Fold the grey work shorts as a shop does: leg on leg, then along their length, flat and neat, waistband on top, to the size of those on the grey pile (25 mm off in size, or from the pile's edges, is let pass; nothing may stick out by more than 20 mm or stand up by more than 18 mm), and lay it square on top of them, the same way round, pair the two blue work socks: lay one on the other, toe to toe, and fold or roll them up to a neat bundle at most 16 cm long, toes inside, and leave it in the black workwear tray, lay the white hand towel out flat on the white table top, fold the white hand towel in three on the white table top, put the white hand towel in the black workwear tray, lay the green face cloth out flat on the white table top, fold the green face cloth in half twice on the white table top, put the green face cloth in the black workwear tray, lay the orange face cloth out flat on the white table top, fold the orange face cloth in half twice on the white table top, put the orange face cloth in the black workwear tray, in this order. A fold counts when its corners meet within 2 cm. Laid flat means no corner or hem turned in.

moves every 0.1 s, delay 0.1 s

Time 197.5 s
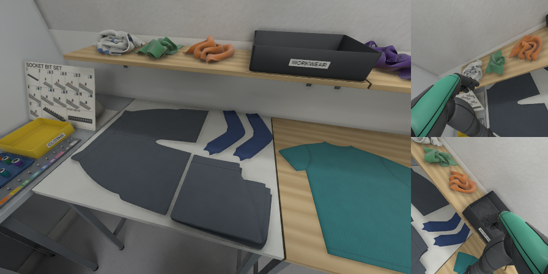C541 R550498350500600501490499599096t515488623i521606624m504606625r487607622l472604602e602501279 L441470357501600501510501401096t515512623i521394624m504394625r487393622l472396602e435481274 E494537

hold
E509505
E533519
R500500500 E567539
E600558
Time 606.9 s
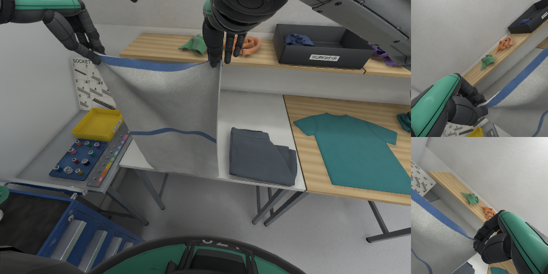C549 R502538335498595531496469595000t515544622i519558625m504556625r488551622l472553609e583531296 L441538342509595530472531409000t516462625i522448626m505451626r488453622l472451609e371522248 E508550

hold
hold
hold
hold
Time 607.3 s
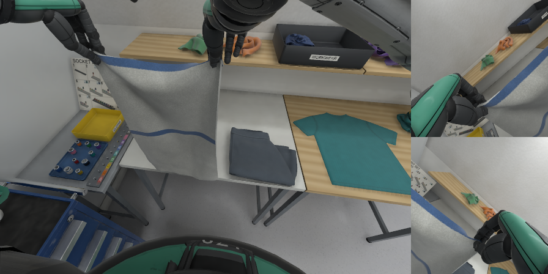C549 R502538335498595531496469595000t515544622i519558625m504556625r488551622l472553609e583531296 L441538342509595530472531409000t516462625i522448626m505451626r488453622l472451609e371522248 E508550

hold
hold
hold
hold
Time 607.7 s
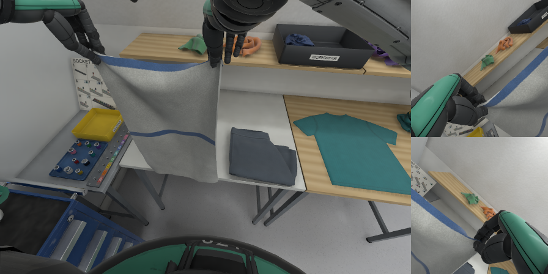C549 R502538335498595531496469595000t515544622i519558625m504556625r488551622l472553609e583531296 L441538342509595530472531409000t516462625i522448626m505451626r488453622l472451609e371522248 E508550

R500509499499500500500 L500509499499500500500
R500519498497501500500 L500519499497501501500
R500523497496501500500 L501522499496501501500
R500522497496500500500 L501522499497500501500
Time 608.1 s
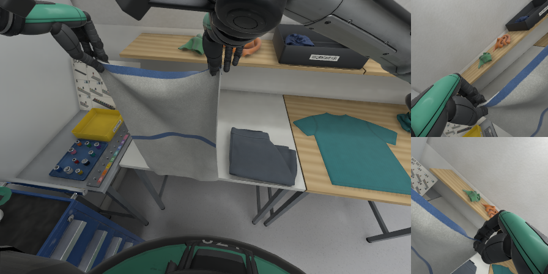C549 R502543334499596528496472596000t515544622i519558625m504556625r488551622l472553609e584534296 L441543342508596527471528409000t516462625i522448626m505451626r488453622l472451609e371522247 E508550

R501522498497500500500 L500522499497500501500
R501522498497501499500 L500522499497501501500
R500522497496501499500 L500522499496501501500
R500523497496501500500 L500521499497501501500
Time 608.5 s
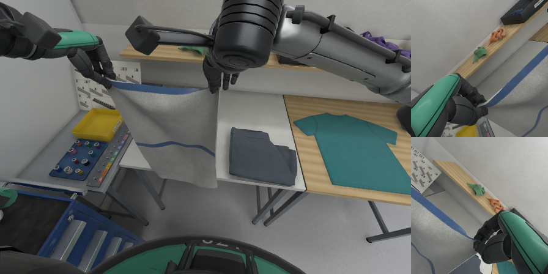C549 R502553333500597524497476597000t515544622i519558625m504556625r488551622l472553609e584539295 L441553341507597522470523408000t516462625i522448626m505451626r488453622l472451609e371521247 E508550

R500523500497500500500 L500522500497500501500m500513493
R500522502498500500500e505508497 L501522502497500501500
R501522503498500500500e503507497 L501522503498500501500
R501522503497500500500t505530483e503509497 L501522503498500501500t504459477
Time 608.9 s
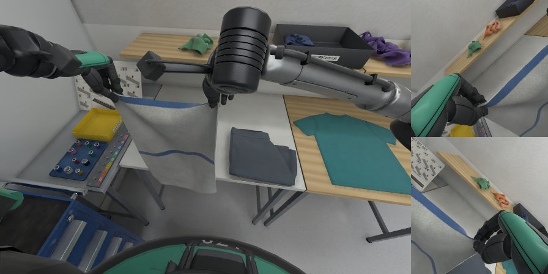C549 R502563333500598519497481598000t515544622i519558625m504556625r488551622l472553609e585543294 L441563342506598518469519407000t516462625i522449626m505451626r488453622l472451609e371522249 E508550

R501522503e502509497 L501522503498500501500
R501522503498500500500 L500522503498500501500
R500522503497500500500l500499500 L501522503498500501500
R500522503 L501522503498500501500
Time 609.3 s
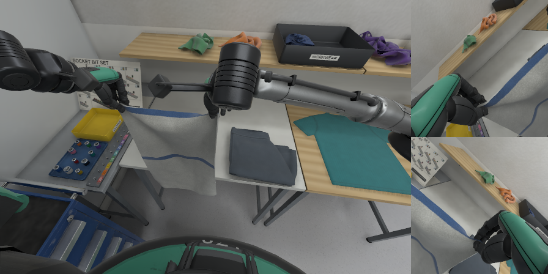C549 R502573334500599515497485599000t515544622i519558625m504556625r488551622l472553609e587547293 L441573343505599514469515406000t517462625i522449626m505451626r488453622l472451609e371524253 E508550

R500522503498500500500 L500522503
R501523503498500500500 L500522503498500500500
R501522503498500500500 L501522503498500501500
R501521504498500500500 L501521504498500501500
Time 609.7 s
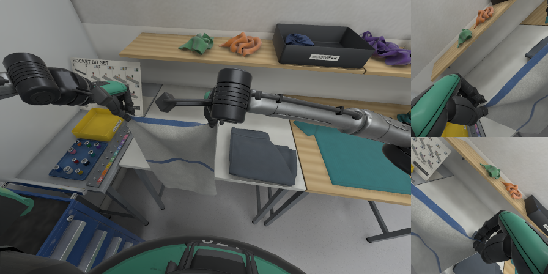C549 R502583336500599512497488599000t515544622i519558625m504556625r488551622l472552609e587551291 L442583344504599511469512406000t517462625i522449626m505451626r488453622l472451609e371527256 E508550

R502514512 L502514512
R504507521e501498500 L503506520
R504503525e501495501 L504503524
R504502525 L504502525501500500500
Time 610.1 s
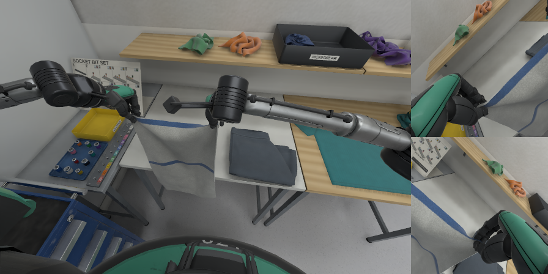C549 R503588342500599511497489599000t515544622i519558625m504556625r488551622l472552609e587553291 L443588351504599510469510406000t517462625i522449626m505451626r488453622l472451609e372534263 E508550

R503503524501500501500 L504502525
R503503523 L503503524
R504502523501500500500 L503502524501500500500
R504502524 L504502524
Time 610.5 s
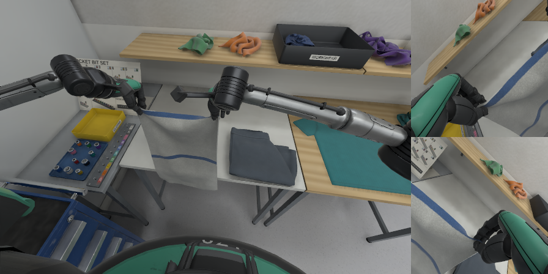C549 R505590353499599511497489599000t515544622i519558625m504556625r488551622l472552609e586553291 L444590361504599510468511406000t517462625i522449626m505451626r488453622l472451609e375542271 E508550

R504502524501501500500 L504503524501500500500
R504503524 L503503524
R503503524502500500500e494497504 L503502524502499500500
R503503524e494496504 L504503524
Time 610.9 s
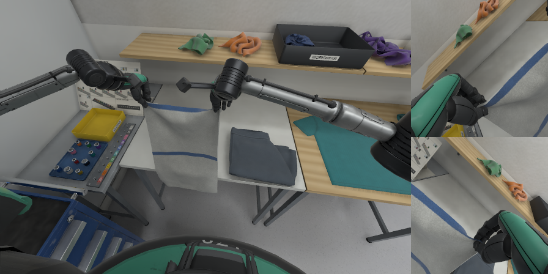C549 R506591364500599512497488599000t515544622i519558625m504556625r488551622l472552609e584553292 L446591372504599511468512406000t517462625i522449626m505451626r488453622l472451609e380549278 E508550

R504502524 L504503524
R504502524 L503502524501500500500
R504502524501500501500 L503502523e512504515
R504502522 L503502522
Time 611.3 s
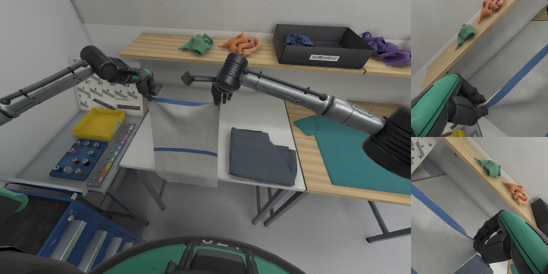C549 R508593374500599513497487599000t515544622i519558625m504556625r488551622l472552609e580552294 L447593383504599512469513406000t517462625i522449626m505451626r488453622l472451609e385554285 E508550

R502501513501500500500 L502501514501500500500
hold
L500499499t504458477
hold
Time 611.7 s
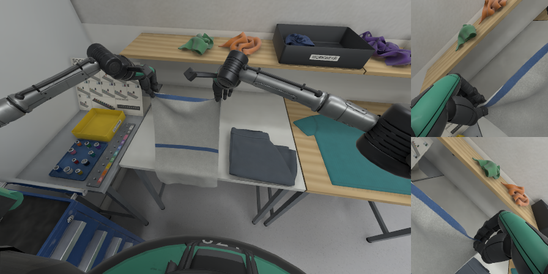C550 R509593379500599514497486599000t515544622i519558625m504556625r488551622l472552609e578552295 L448594388504599513469513406000t517462625i522449626m505451626r488453622l472451609e389555289 E508550

R500500499
hold
hold
R500501500
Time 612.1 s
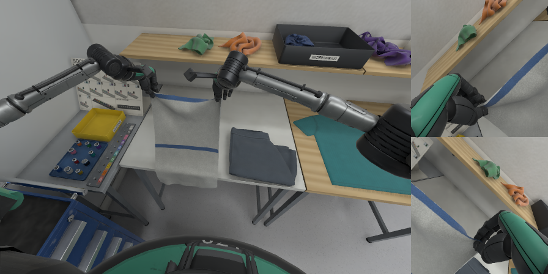C549 R509593379500599514497486599000t515544622i519558625m504556625r488551622l472552609e578552295 L448593388504599513469514406000t517462625i522449626m505451626r488453622l472451609e389555289 E508550

hold
hold
hold
hold
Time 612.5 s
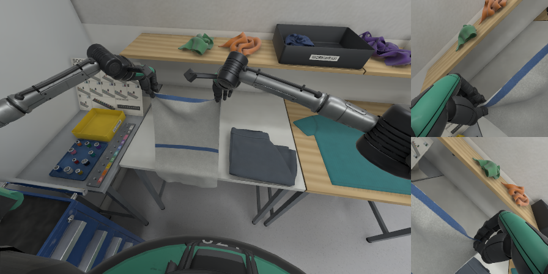C549 R509594379500599514497486599000t515544622i519558625m504556625r488551622l472552609e578552295 L448593388504599513469514406000t517462625i522449626m505451626r488453622l472451609e389555289 E508550

hold
hold
hold
hold
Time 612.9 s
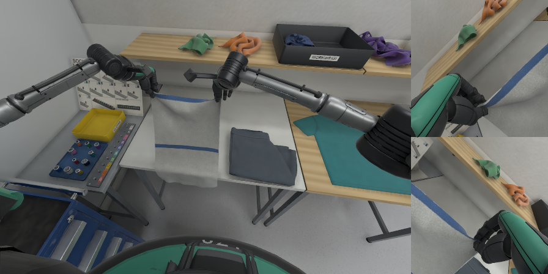C549 R509594379500599514497486599000t515544622i519558625m504556625r488551622l472552609e578552295 L448594388504599513469514406000t517462625i522449626m505451626r488453622l472451609e389555289 E508550

hold
hold
hold
hold
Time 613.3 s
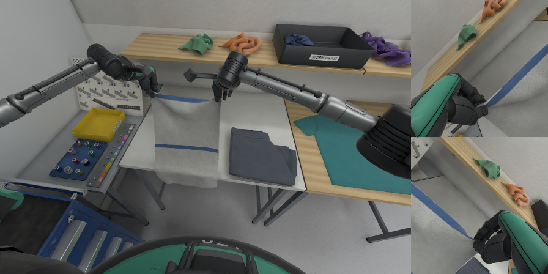C549 R509594379500599514497486599000t515544622i519558625m504556625r488551622l472552609e578552295 L448593388504599513469514406000t517462625i522449626m505451626r488453622l472451609e389555289 E508550

hold
hold
hold
hold
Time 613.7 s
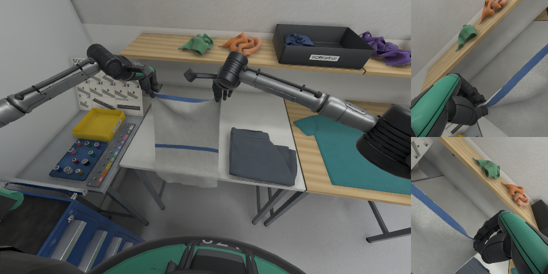C549 R509594379500599514497486599000t515544622i519558625m504556625r488551622l472552609e578552295 L448593388504599513469514406000t517462625i522449626m505451626r488453622l472451609e389555289 E508550

hold
hold
R500500500 L500501500
R500504500e498514498 L500505500e501509500
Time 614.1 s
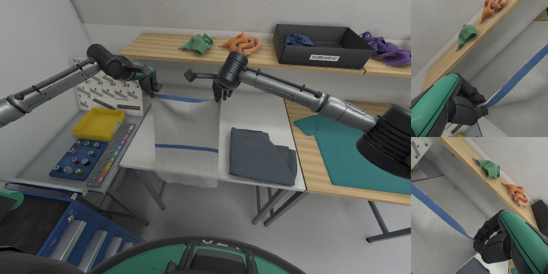C549 R509594379500599514497486599000t515544622i519558625m504556625r488551622l472552609e578552295 L448594388504599513469514406000t517462625i522449626m505451626r488453622l472451609e389555289 E508550

R500511500e497528497 L500511500e502519499
R501519499e496536496 L500518500e502527499
R500522500e495538496 L500521500e502529499
R500524500e495538496 L500524500e502529499
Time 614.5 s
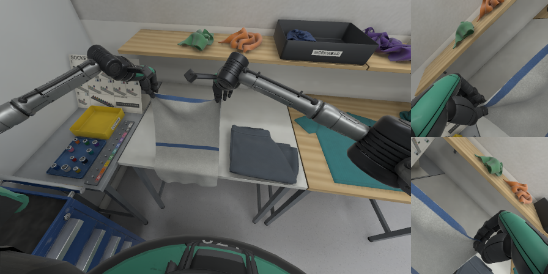C550 R509595379499599514497486599000t515544622i519558625m504556625r488551622l472552609e577557294 L448594388504599513469514406000t517462625i522449626m505451626r488453622l472451609e390556289 E508550

R500524500e496535497 L501524500e502528500
R500521500e497531499 L501521500e501526500
R500519500e497530499 L500519500e500525500
R500520500e497530499 L500519500e500525500
